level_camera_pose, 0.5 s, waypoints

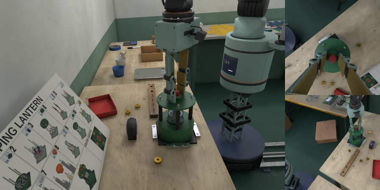R 96 347 617, 0 100 0, -70 0 -71, 41. Base. Camera 525, -3 49 87, 100 6 0
R524587404500600500430500429041 B500500500

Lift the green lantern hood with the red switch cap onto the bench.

R524579404500600500429500430032
